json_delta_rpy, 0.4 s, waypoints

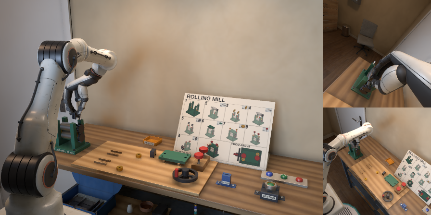R 598 304 196, -11 5 -99, -5 100 6, 13, tips 22 52 175, 33 86 177, 9 85 177, -14 61 79, -31 59 72. Base. Camera -454 -642 609, 87 41 -28, 43 -90 0

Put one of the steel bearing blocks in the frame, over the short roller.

{"arm": {"position": {"x": 0.2, "y": -0.6, "z": -10.4}, "rotation": {"roll": 0.2, "pitch": -0.2, "yaw": -0.6}, "grip": 0.00, "thumb": {"thumb_x": 3.1, "thumb_y": 29.2, "thumb_z": -12.2}, "index": {"index_x": -2.0, "index_y": -15.0, "index_z": -5.5}, "middle": {"middle_x": -1.3, "middle_y": -15.5, "middle_z": -7.2}, "ring": {"ring_x": -0.4, "ring_y": -0.5, "ring_z": 0.2}, "little": {"little_x": 0.6, "little_y": 0.0, "little_z": 0.1}}, "base": {"forward": 0.2, "left": 0.4, "turn_left": 0.0}}
